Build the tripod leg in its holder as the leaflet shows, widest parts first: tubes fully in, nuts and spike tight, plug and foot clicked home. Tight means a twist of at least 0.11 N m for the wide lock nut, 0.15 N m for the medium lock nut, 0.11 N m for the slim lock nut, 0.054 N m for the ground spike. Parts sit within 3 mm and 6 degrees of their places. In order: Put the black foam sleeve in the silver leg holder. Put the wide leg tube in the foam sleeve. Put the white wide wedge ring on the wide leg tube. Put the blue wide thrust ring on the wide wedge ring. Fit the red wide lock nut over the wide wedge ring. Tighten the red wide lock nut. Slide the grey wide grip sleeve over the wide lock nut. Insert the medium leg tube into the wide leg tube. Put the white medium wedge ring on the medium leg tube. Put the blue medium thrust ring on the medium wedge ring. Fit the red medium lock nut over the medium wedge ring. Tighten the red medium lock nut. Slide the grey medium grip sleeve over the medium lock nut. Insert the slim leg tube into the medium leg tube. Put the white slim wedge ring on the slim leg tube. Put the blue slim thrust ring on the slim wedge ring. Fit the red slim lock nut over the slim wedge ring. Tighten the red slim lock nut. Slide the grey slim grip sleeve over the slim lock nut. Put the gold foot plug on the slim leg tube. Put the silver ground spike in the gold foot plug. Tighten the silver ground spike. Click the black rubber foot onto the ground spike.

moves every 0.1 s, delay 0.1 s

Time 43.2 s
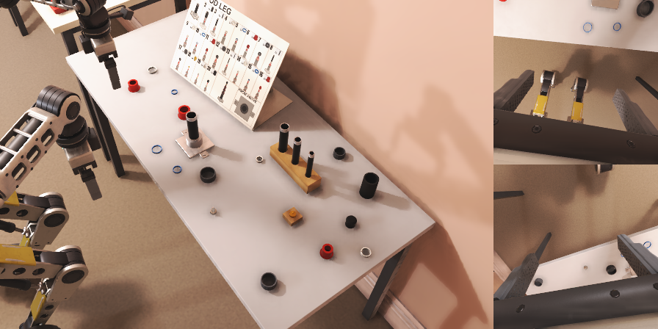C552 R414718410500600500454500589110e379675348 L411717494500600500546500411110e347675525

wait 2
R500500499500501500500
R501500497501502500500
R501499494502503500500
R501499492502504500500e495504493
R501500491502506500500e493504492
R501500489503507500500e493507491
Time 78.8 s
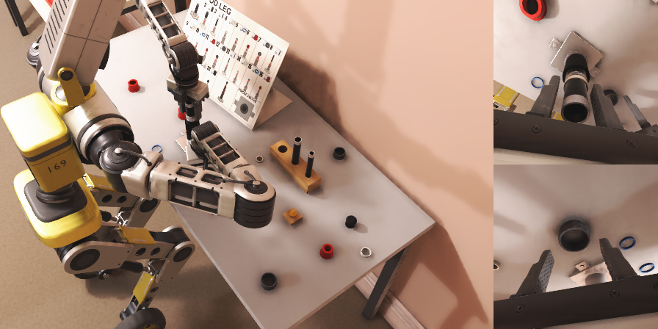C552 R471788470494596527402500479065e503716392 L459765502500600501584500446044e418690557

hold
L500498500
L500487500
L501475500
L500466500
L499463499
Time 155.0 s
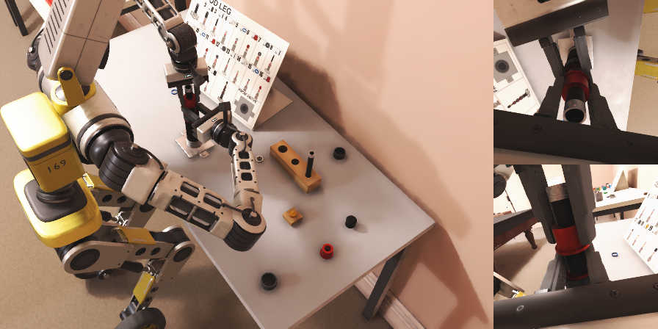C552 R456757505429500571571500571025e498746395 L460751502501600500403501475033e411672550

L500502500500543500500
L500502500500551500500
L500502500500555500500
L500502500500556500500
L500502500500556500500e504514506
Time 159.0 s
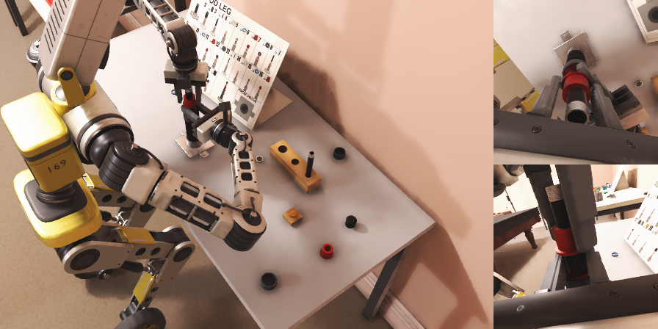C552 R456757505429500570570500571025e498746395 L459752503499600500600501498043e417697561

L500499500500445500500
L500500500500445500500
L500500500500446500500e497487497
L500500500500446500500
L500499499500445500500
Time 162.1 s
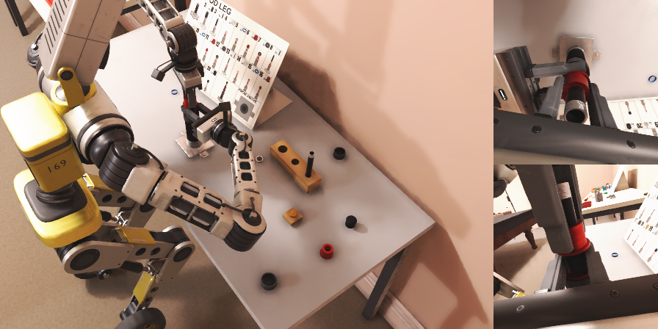C552 R456757505429500571571500571025e498746395 L460751502500600499468501595033e414685558

L500500500500555500500
L500500500500554500500
L500500501500554500500
L500500501500555500500e503508501
L500500501500555500500
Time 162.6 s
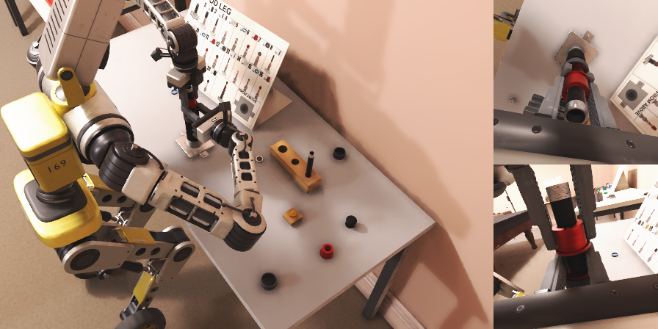C552 R456757505429500571571500571025e498746395 L459751502499600499564501577033e416692560

L500500501501555500500
L500500501501555500500
L500500501500555500500
L500500501500554500500
L500500501500554500500e502506500
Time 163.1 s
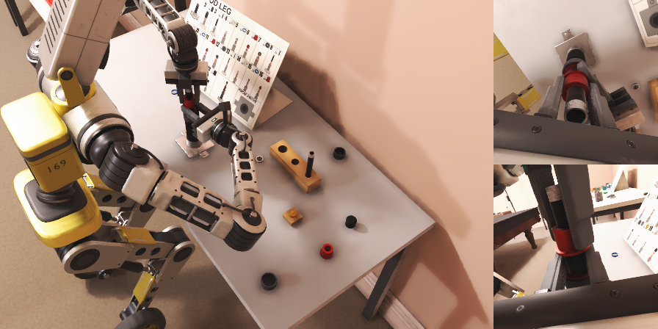C552 R456757505429500571571500571025e498746395 L459751502499600500599501485033e418698561

L500500501500555500500
L500500500500555500500
L500500500500555499500
L500500500500555499500
L501500501500555500500
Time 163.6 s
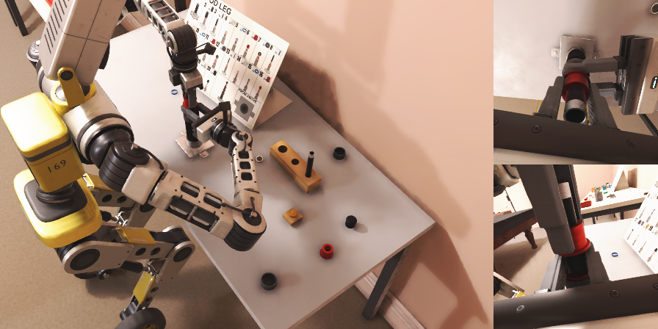C552 R456757505429500571571500571025e498746395 L459752502500600500538500407033e419702561

L501500500500553500500e501504500
L500500500500542500500
L500500500500529499510
L500500501500516500500
hold
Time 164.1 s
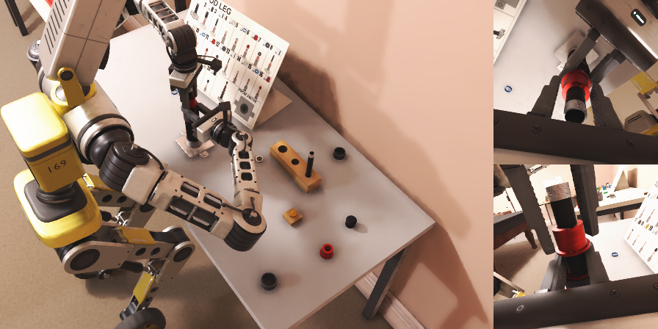C552 R456757505429500571571500571025e498746395 L460752502500600500466500406042e419705562

hold
L500501499500497500500
L500500499500484500500
L500500500500469500500
L500500501500456500500
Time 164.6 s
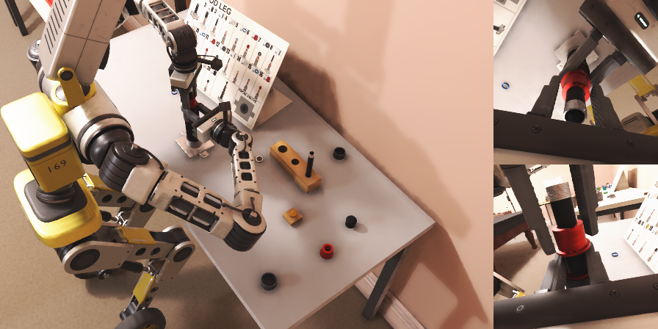C552 R456757505429500570570500571025e498746395 L459752502500600500477500403043e419705562

L500500501501449500500
L500500500501446500500
L500500500500445500500e498489499
L500500500500445500500
L500500500500446500500
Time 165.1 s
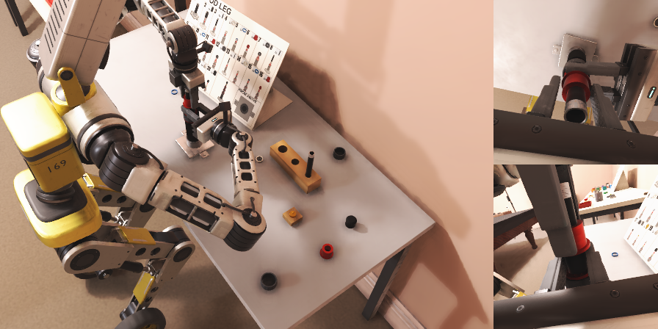C552 R456757505429500571571500571025e498746395 L459752502499600501567501426043e419701561

L501500500500446499500
L500500500500445500500
L500500500500445500500
L500500500500445500500e497488498
L500500500500445500500
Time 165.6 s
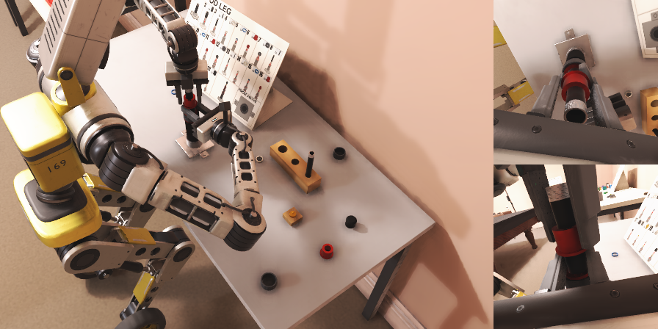C552 R456757505429500570570500571025e498746395 L460752502499600500598501519043e418697561

L500500500500446500500
L500500500500446500500
L500500500500445500500
L500500500500445500500e496486497
L500500500500446500500
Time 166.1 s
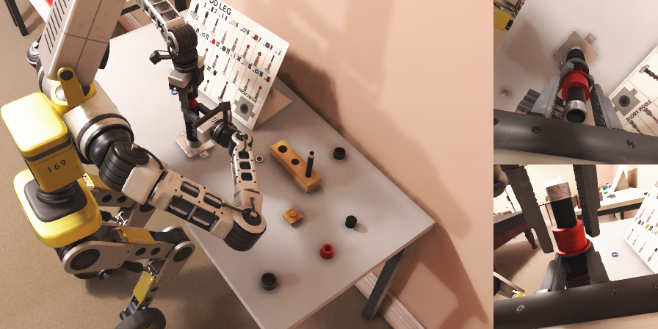C552 R456757505429500570570500571025e498746395 L460752502499600499534501594043e416691560

L500500500501446500500
L500500500501445500500
L500500500500445500500
L501500500500445500500
L500500500500445500500e495484493
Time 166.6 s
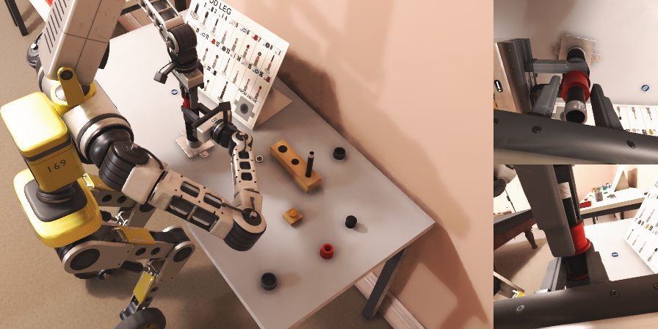C552 R456757505429500570570500571025e498746395 L459752502500600499437501578043e414684557

L500500501500446500500
L500500501500446500500
L500500500500447500500
L500500500500458500500
L500500500500471500460
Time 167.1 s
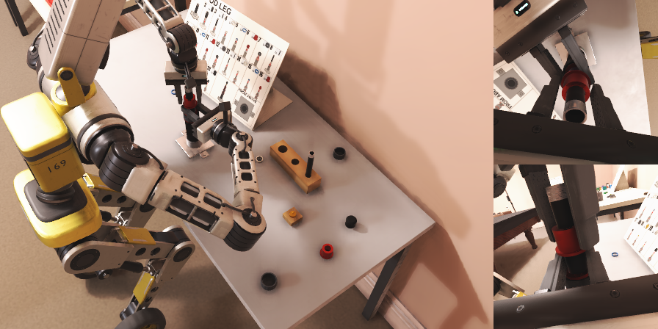C552 R456757505429500571571500571025e498746395 L459752502501600500401501490043e412676553

L500500500500485500460
L500500500500495500460
hold
hold
hold
L500500500500516500500
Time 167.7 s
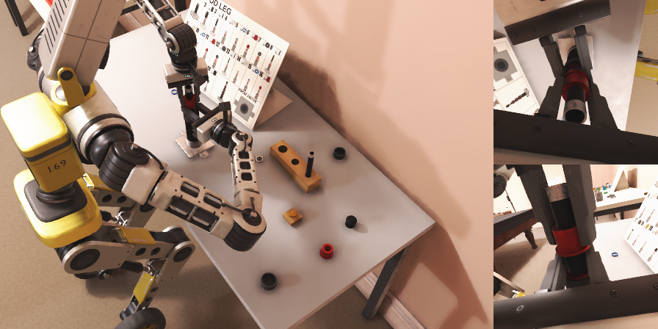C552 R456757505429500571571500571025e498746395 L459752502501600500404501471033e412674552

L500500500500533500500
L500500500500544500500
L500500500500551500500
L500500500500554500500e503513507
L500500500500554500500
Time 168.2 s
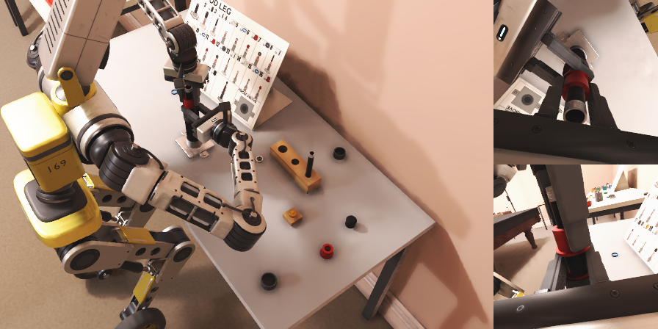C552 R456757505429500571571500571025e498746395 L460752502501600500409501541033e413679555

L500500500500554500500
L500500500500555500500
L500500500500555500500
L500500500500555500500
L500500500500555500500e503510503
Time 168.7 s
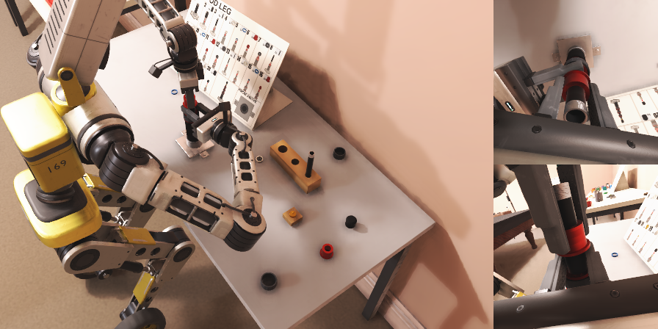C552 R456757505429500571571500571025e498746395 L460752502500600499488501599033e415687559

L500500501500554500500
L500500501500554500500
L500500501501555500500
L500500501501555500500
L500501501500555500500e503509501
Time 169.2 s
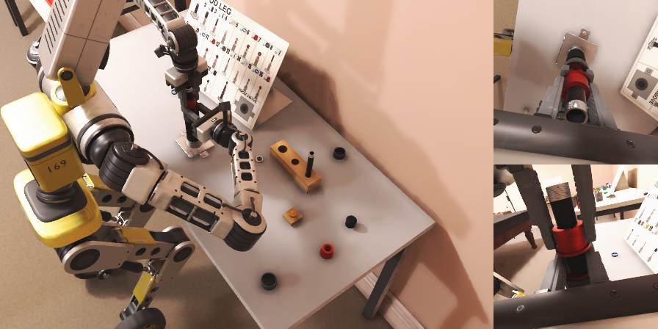C552 R456757505429500571571500571025e498746395 L460752502499600499579501562033e417694560

L500501501500555500500
L500500501500554500500
L500500501500554500500
L500500501500555499500
L501501501500555499500e501504500
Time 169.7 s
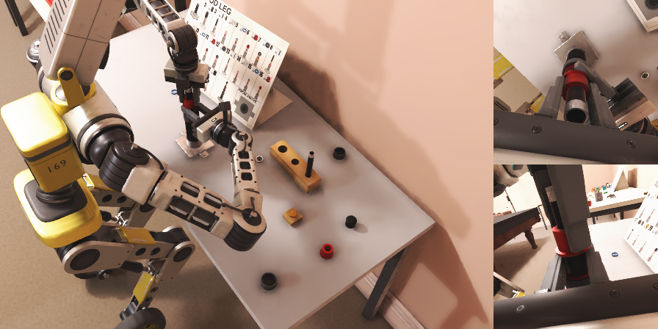C552 R456757505429500571571500571025e498746395 L459752502499600500594501465033e418699561

L501501501500555500500
L501500501501555500500
L501500501500555499500
L501500501500554499500
L501500501500552499500
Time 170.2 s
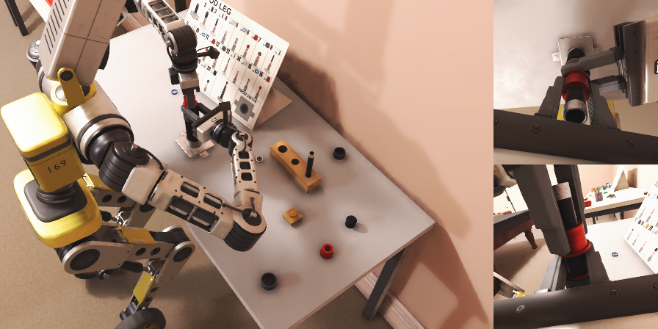C552 R456757505429500571571500571025e498746395 L459752502500600500518500402033e419703561

L501500500500542500500
L501500500500530500510
L501500500500516499500
hold
hold
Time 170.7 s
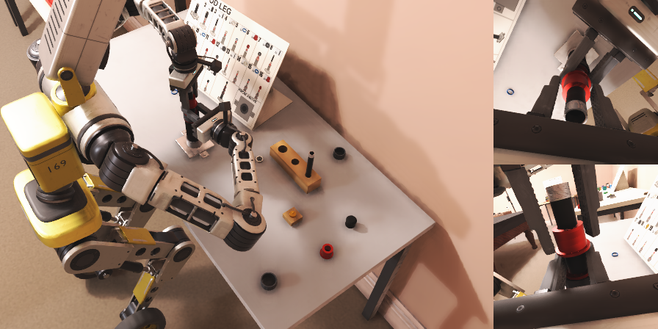C552 R456757505429500570570500571025e498746395 L460752502501600500462500408043e419706562

L500501500500497500500
L500500500500484500500
L500500500500469500500
L500500500500457501500e499491499
L500500500500449501500
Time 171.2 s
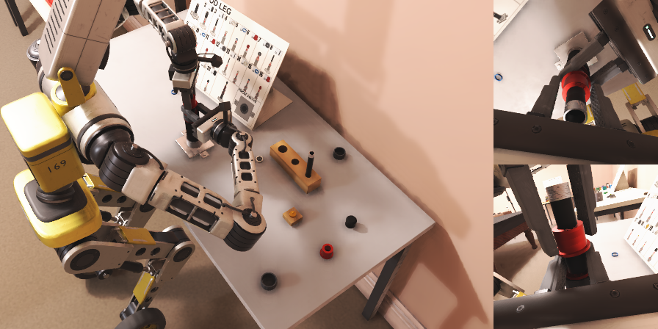C552 R456757505429500571570500571025e498746395 L460752502501600500493500400043e419706562

L500500500500446500500
L500500500500446500500
L500500500500445500500
L500500500500445500500
L500500500500445500500e497490500
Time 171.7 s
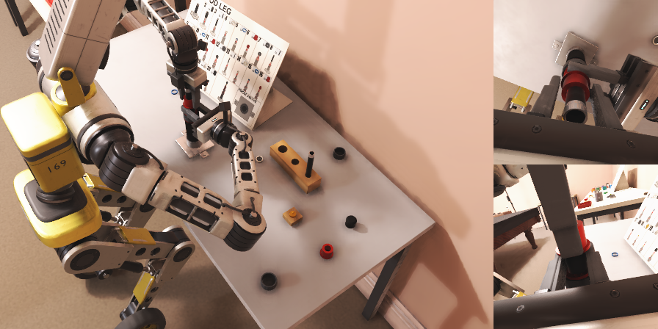C552 R456757505429500570570500571025e498746395 L460752502500600500581501441043e419701561

L500500501500445500500
L500500501500446500500
L500500500500446500500
L500500500500445500500e497488498
L500500500500445500500
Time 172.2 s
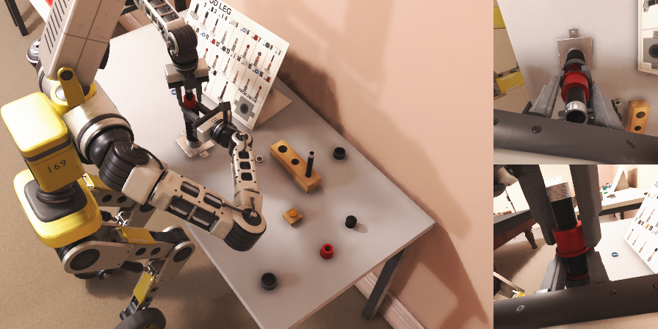C552 R456757505429500570570500571025e498746395 L460752502499600500592501539043e417697561

L500500500500446500500
L500500500500446500500
L500500500500445500500
L500500500500445500500e497487496
L500500500500445500500
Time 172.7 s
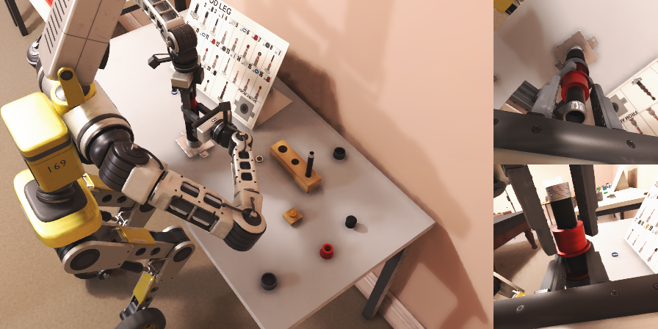C552 R456757505429500570570500571025e498746395 L460752502500600499514501599043e416691560

L500500500500445500500
L500500500500446500500
L500500500500446500500e496484493
L500500500500445500500
L500500500500445500500
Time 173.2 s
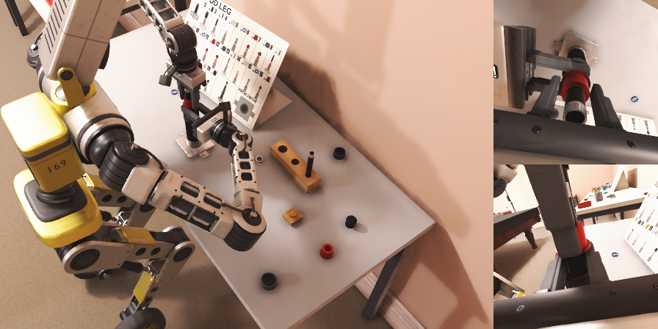C552 R456757505429500570570500571025e498746395 L459752502501600499423501564043e414683557

L500500500500446501500
L500500500500448501500
L501500501500458500500
L500500501500470500460
L500500500500484500460
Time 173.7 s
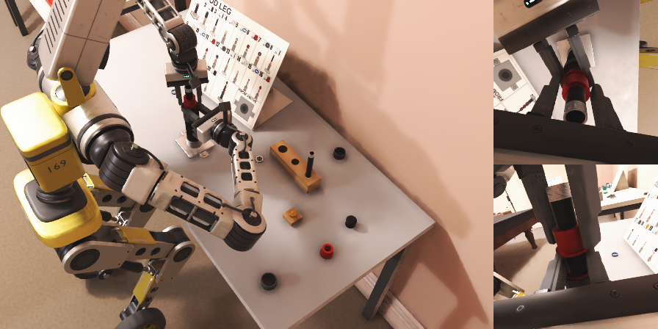C552 R456757505429500571571500571025e498746395 L460752502501600500402501479043e412676553

L500500500500495500466
hold
hold
hold
L500500500500516500500
L500500500500533500500
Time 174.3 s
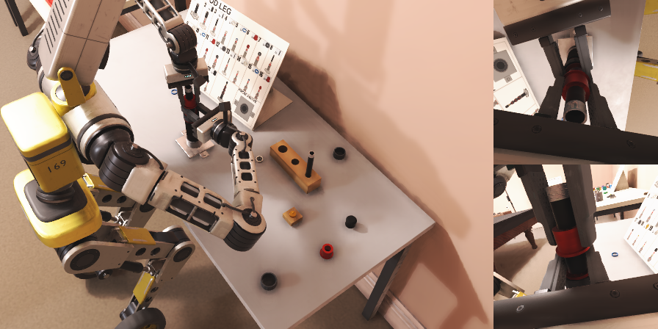C552 R456757505429500571571500571025e498746395 L459752502500600500404500473033e412675552

L500500500500544500500
L500500500500551500500
L500500500500554500500e503512507
L500500500500555500500
L500500500500555500500
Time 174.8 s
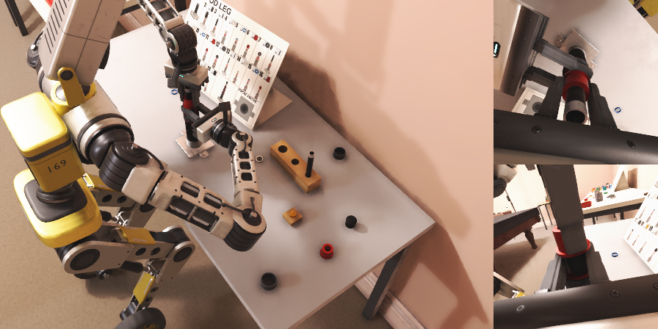C552 R456757505429500571571500571025e498746395 L460752502500600500419501558033e414681556

L500500500500554500500
L500500500500554500500
L500500500500555500500
L500500500500555500500
L500500501500555500500e502509502
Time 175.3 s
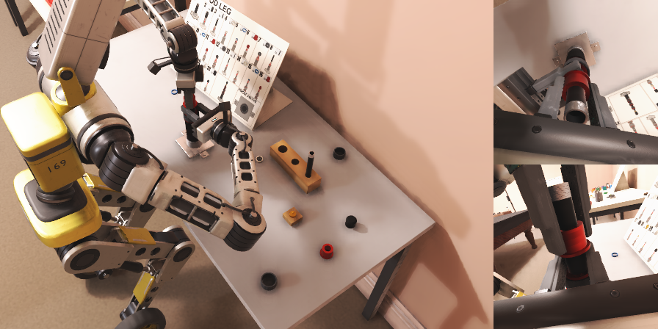C552 R456757505429500571571500571025e498746395 L460752502500600499508501600033e416689559

L500500501500555500500
L500500501500554500500
L500500501500554500500
L500500501500555500500
L500500501500555500500
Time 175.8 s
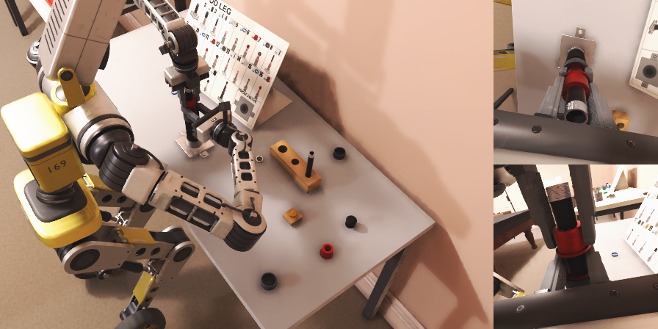C552 R456757505429500571571500571025e498746395 L460752502499600499589501545033e417695561

L500500501500555500500e502506501
L500500501501556500500
L500500501501556500500
L500500500500557500500
L500500500500557501500
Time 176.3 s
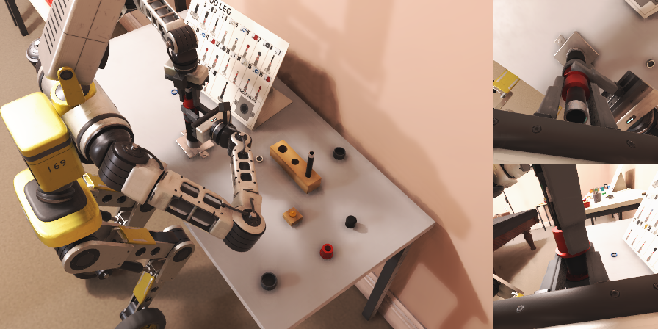C552 R456757505430499572572501570025e498746395 L460752502500600501586500448034e418700561

L500500500500556501500
L500500500500557501500
L500500500500557500500e501505500
L499500500501554500500
L500500501501543500500
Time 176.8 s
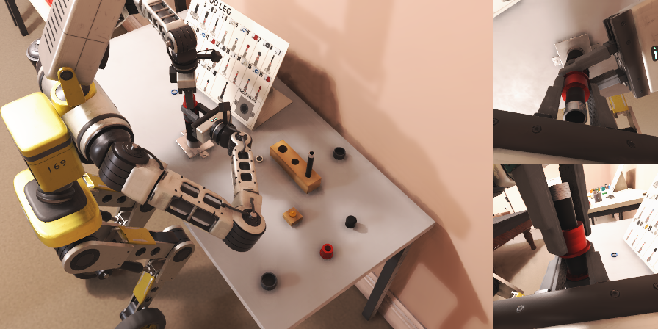C552 R456757505430500571571500570025e498746395 L460752502501600500500500400033e419705562

L500500501501532500500
L500500501501519500500
hold
hold
L500500501500501500513
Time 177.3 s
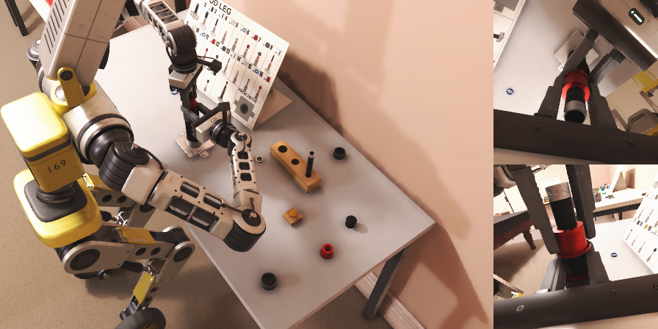C552 R456757505430500571571500570025e498746395 L459752502501600500463500407033e419706562

hold
hold
hold
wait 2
L501498500
L501486500
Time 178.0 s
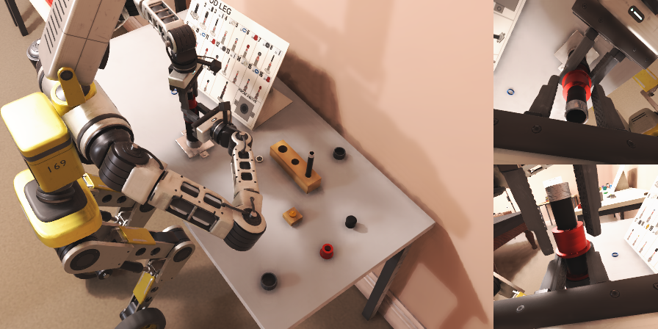C552 R456757505429500570570500571025e498746395 L459752503501600500462500408046e419706562

R501500500500500500520 L500473500
L500464500
L499462500e498477495
L493470503500498500500e491474499
R501501498 L485482508500495500500e483478506
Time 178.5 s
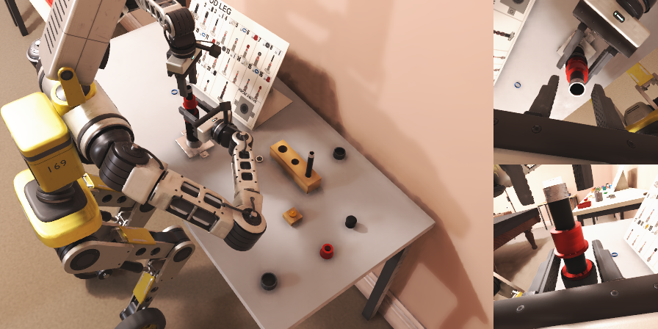C552 R457757505429500571571500571045e498746395 L459737503501600500462500408046e419698560

R508501491 L474494519500492500500e473490518
R517500483 L464504528500489501500e464502527
R523500477 L462513536500487501500e457511531
R527500473499500499515 L466520541500486500500e452517530
R532502465495500494500 L472526544500485500500e450521526
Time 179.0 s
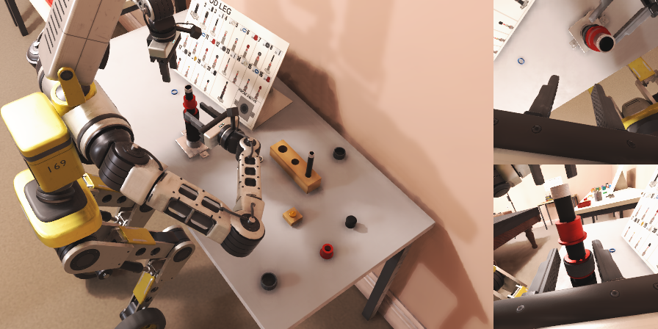C552 R463757499429500571571500571045e497744389 L445735514501600500478501403046e402695571

R536503457490500489500 L479530545500484501496e451523521
R536505451486500486500 L486533546500483501500
R533505447484500485500 L492535545501483501500
R529506444483499484500 L498538543501484500500
R525506441483499483500 L503541541500484500500
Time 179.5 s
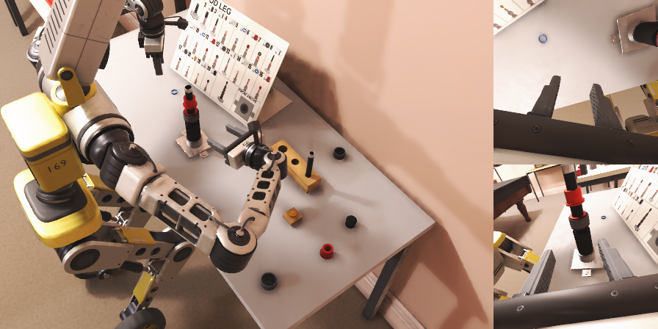C552 R481759475432527568571500570060e492729372 L435752538500600500508500400042e377707581

R520506439482500482500 L506545537500484500500
R517505438482500482500 L507548532501485500500
R515506436481499482500 L508551525501486500500e499516500
R513506435481498482500 L508552518501487499500e501514500
R511506434482496481500 L505546510501490499500
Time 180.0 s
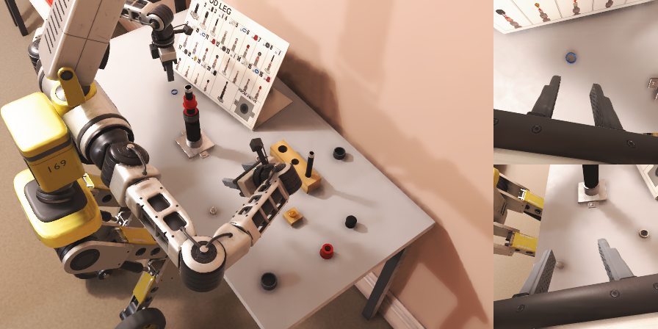C552 R492762442448567553571500571060e477716356 L437777557499600500536500407042e370718582

R511506434482492480500e469488483 L503535504500494500500
R514508434483487480500 L502520500
R517511435484484481500
R522516439486483481500 L500501500
R527522444488482481500
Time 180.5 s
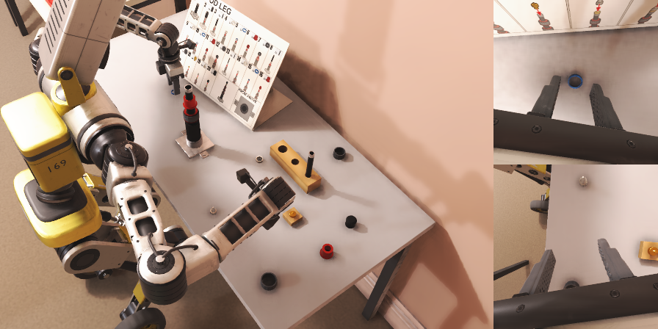C552 R500766406472594521558499582060e461709348 L438793560499600500545501411042e372723582

R529532456489483482500
R527539469492485483500
R519540483495489489500e504502501
R509535493498493494500e507506502
R504522499499496497500
